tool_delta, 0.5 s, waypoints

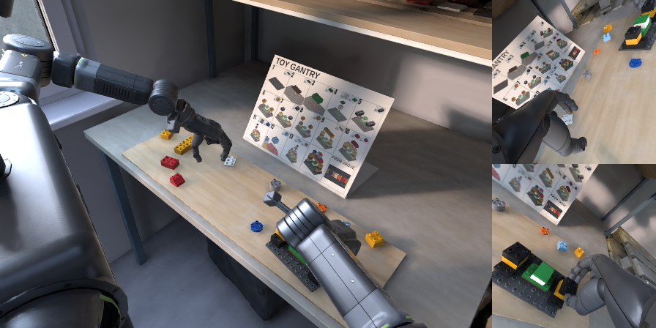R 174 626 451, 3 100 1, 78 -3 62, 25, tips 15 26 124, 24 66 125, 6 66 125, -10 41 63, -21 40 57. L -100 616 790, 1 100 1, -98 1 -18, 54, tips 15 -12 124, 24 -80 125, 6 -81 125, -10 -40 66, -22 -39 60. Base. Camera 705, 0 63 78, 100 0 0

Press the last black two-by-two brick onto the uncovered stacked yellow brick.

R500498511500500500485t505541480i497478492m499479490r500501495l500501496 L500501500t500499500i500500500m500500500r500500499l500500500 B500500500
